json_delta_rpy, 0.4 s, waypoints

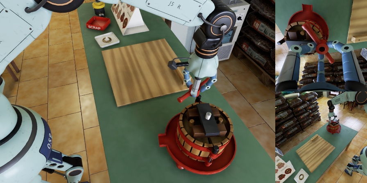R 613 -57 1000, 1 1 -100, 64 77 1, 28, tips 0 -21 146, 22 13 147, -17 10 146. Base. Camera 319 -445 1491, 16 65 -74, 96 -27 -3

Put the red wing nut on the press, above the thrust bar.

{"arm": {"position": {"x": 10.3, "y": -76.8, "z": 4.8}, "rotation": {"roll": -0.3, "pitch": 0.1, "yaw": 14.8}, "grip": 0.10, "thumb": {"thumb_x": 0.0, "thumb_y": 22.9, "thumb_z": -12.0}, "index": {"index_x": -30.9, "index_y": -18.1, "index_z": -19.0}, "middle": {"middle_x": 28.5, "middle_y": -14.9, "middle_z": -18.8}}, "base": {"forward": 0.0, "left": -0.5, "turn_left": 0.0}}
